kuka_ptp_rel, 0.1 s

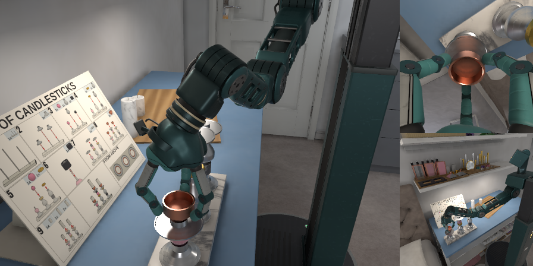R joints -78 61 56 -27 -86 -141, 260 589 910, 0 0 -100, -84 -54 0, 58, tips 0 -37 152, 33 19 152, -32 19 152. Torso joints 557. Base. Camera 112 1040 1285, 21 -87 -45, -97 -24 1

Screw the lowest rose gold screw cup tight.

PTP_REL {A1 0.83, A2 -0.78, A3 1.72, A4 4.79, A5 1.03, A6 -6.69}
GRIP(46.7)
SET_thumb({thumb_x 0.0, thumb_y 3.0, thumb_z -0.5})
SET_index({index_x -5.1, index_y -3.3, index_z -1.0})
SET_middle({middle_x 4.1, middle_y -2.3, middle_z -1.0})
